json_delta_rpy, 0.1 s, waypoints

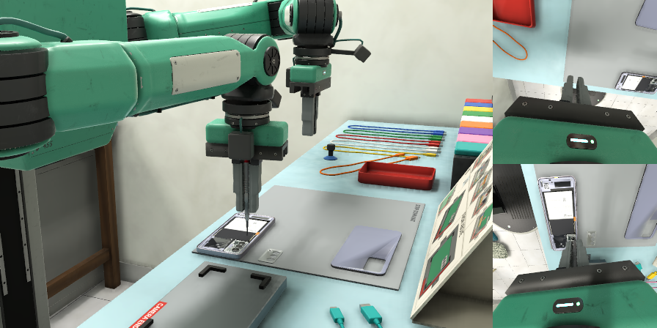R 512 -83 71, 0 0 -100, 99 15 0, 8. L 521 198 131, -1 0 -100, -1 -100 0, 8. Base. Camera 807 -786 337, -38 89 -26, 92 39 0

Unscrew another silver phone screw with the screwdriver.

{"right": {"position": {"x": 0.0, "y": 0.0, "z": -12.0}, "rotation": {"roll": 0.0, "pitch": 0.0, "yaw": 0.4}, "grip": 0.00}, "left": {"position": {"x": 0.1, "y": -0.1, "z": -0.2}, "rotation": {"roll": -0.2, "pitch": -0.1, "yaw": -0.1}}, "base": {"forward": 0.0, "left": 0.3, "turn_left": 0.0}}
